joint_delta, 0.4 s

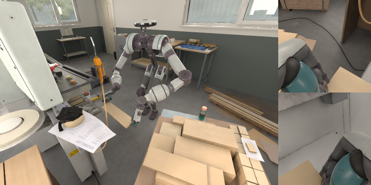R joints 43 36 -45 109 -17 -70 131, 700 -185 576, 57 34 -75, 50 -87 -1, 0, tips 30 55 100, 26 61 154, 8 55 93. L joints 83 52 -81 94 25 -50 118, 792 274 580, 21 -42 -88, -74 -66 14, 0, tips 30 -55 100, 25 -62 154, 9 -55 93. Torso joints 354. Base. Camera 1440 845 1461, -69 -50 -52, -58 82 -3

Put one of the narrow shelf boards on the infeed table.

R504490494499498505499500t500501500i507466482m500500500 L498492499506501506501500t500500500i508536480m500501501 B504496497
